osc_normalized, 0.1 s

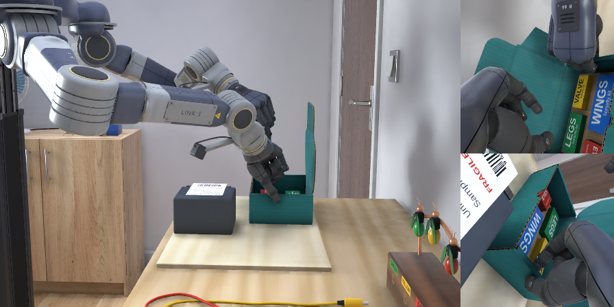R 564 -123 70, 47 -1 -88, 1 100 0, 0, tips 15 38 124, 16 56 125, 7 45 62, -10 43 56, -22 42 51. L 533 9 176, 38 11 -92, -67 72 -19, 14, tips 15 -26 124, 15 -67 125, 6 -44 74, -10 -40 66, -21 -39 59. Base. Camera 524 -1268 347, -5 99 -16, 100 5 0

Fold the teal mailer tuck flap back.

[0.000, 0.000, 0.000, 0.000, 0.000, 0.000, 1.00, 0.000, 0.000, 0.000, 0.000, 0.000, 0.000, 0.000, 0.000, 0.000, 0.000, 0.000, 0.000, 0.000, 0.000, 0.000, 0.006, 0.003, 0.017, 0.000, 0.000, 0.000, 0.73, 0.004, -0.013, 0.005, 0.000, 0.000, 0.000, 0.000, 0.000, 0.000, 0.000, 0.000, 0.000, 0.000, 0.000, 0.000, 0.000, 0.000, 0.000]
